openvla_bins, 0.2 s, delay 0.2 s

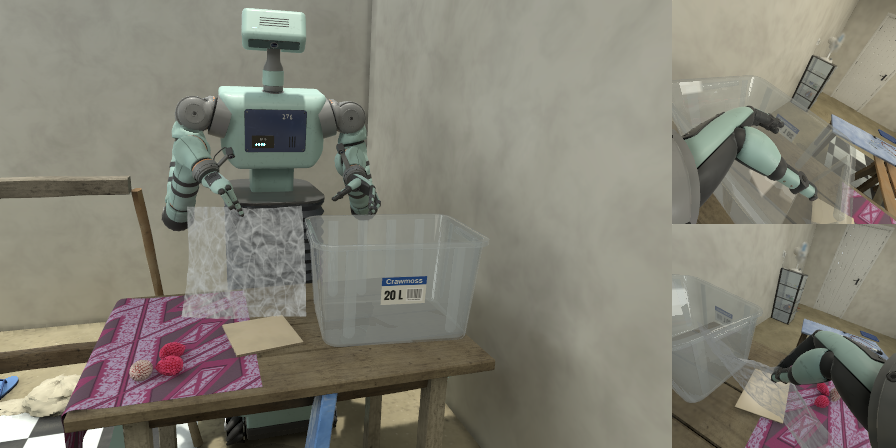R -230 -29 1079, 50 82 29, 29 15 -94, 0, tips 12 36 105, 14 45 106, 5 38 53. L 43 -52 1122, -47 61 -64, -88 -27 39, 81, tips 13 10 103, 18 -89 104, 3 -89 105. Camera 1109, 2 -97 -24

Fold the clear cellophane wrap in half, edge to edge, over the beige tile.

128 125 134 128 124 133 1 128 128 128 128 128 128 128 128 128 128 128 128 128 128 128 255 128 128 128 128 128 128 128 128 128
